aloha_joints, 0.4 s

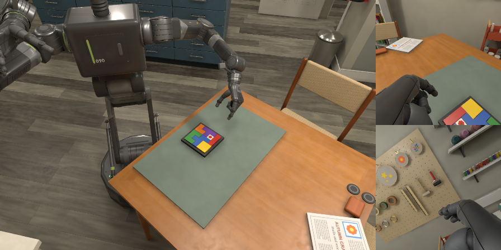R joints 87 35 -32 130 36 -106 120, 441 -133 1396, 72 64 -28, 70 -69 18, 96, tips 15 -12 123, 21 106 124, 4 106 125, -13 107 122, -28 104 102. L joints -60 41 55 116 98 -48 3, 241 467 906, 19 -54 -82, -94 -34 0, 54, tips 15 0 124, 15 -94 125, 6 -43 74, -10 -40 66, -21 -39 59. Torso joints 326. Base. Camera 1045 157 1751, -66 12 -74, 18 98 0
[-1.042, 0.720, 0.959, 2.027, 1.706, -0.838, 0.049, 0.56, 0.015, 0.000, 0.124, 0.015, -0.094, 0.125, 0.006, -0.043, 0.074, -0.010, -0.040, 0.066, -0.021, -0.039, 0.059, 1.522, 0.602, -0.555, 2.277, 0.630, -1.841, 2.096, 1.00, 0.015, -0.012, 0.123, 0.021, 0.106, 0.124, 0.004, 0.106, 0.125, -0.013, 0.107, 0.122, -0.028, 0.104, 0.102, 0.326, 0.000, 0.000, 0.000]

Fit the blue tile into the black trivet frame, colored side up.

done
